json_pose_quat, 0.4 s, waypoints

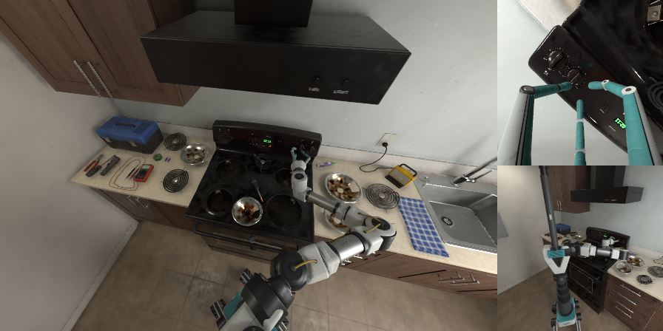R 402 -802 185, 57 -79 -24, 75 61 -25, 39, tips 0 -26 199, 23 13 199, -23 13 200. Base. Head -42 50. Camera 56 -63 966, 47 -42 -77, -67 -74 0
{"arm": {"position": [0.402, -0.802, 0.185], "rotation": [0.509, 0.265, 0.740, -0.351], "gripper": 0.039, "thumb": [0.000, -0.026, 0.199], "index": [0.023, 0.013, 0.199], "middle": [-0.023, 0.013, 0.200]}, "base": [0.000, 0.000, 0.000], "head": [-0.735, 0.879]}

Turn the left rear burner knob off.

{"arm": {"position": [0.525, -0.707, 0.188], "rotation": [0.561, 0.391, 0.682, -0.260], "thumb": [0.000, -0.025, 0.199], "index": [0.022, 0.014, 0.199], "middle": [-0.022, 0.013, 0.199]}, "base": [0.000, 0.000, -0.001]}
